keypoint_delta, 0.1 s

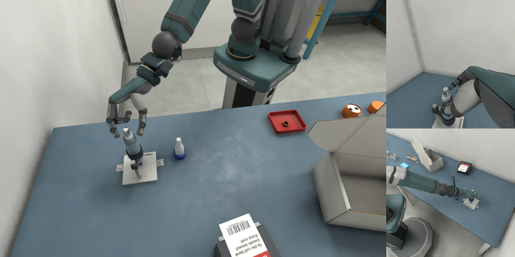R -161 414 322, 7 70 -71, -98 -8 -17, 24, tips 15 20 124, 15 75 126, 6 43 73. Base. Camera 576, 0 78 63, 100 0 0

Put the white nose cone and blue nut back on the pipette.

R499489511513499501487500500t499491500i500508500m500500501 B500500500
